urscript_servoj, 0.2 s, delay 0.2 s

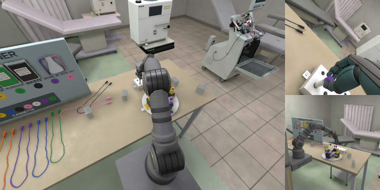R joints 14 39 -12 79 37 32 -46, 611 -169 107, 0 1 -100, 100 -3 0, 10, tips 13 28 105, 18 50 105, 3 52 105. Torso joints 551. Base. Camera 9 122 672, 58 -30 -76, -46 -89 0
servoj([0.2439, 0.6782, -0.2025, 1.3801, 0.6541, 0.5611, -0.8002])
rq_move(222)
set_thumb([0.013, 0.028, 0.105])
set_index([0.018, 0.050, 0.105])
set_middle([0.003, 0.052, 0.105])
set_torso([0.551])
set_base([0.000, 0.000, 0.0000])

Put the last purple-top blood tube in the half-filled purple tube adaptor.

servoj([0.2170, 0.6242, -0.2475, 1.3347, 0.6028, 0.6565, -0.7271])
rq_move(255)
set_thumb([0.014, 0.039, 0.101])
set_index([0.017, 0.043, 0.103])
set_middle([0.003, 0.049, 0.104])
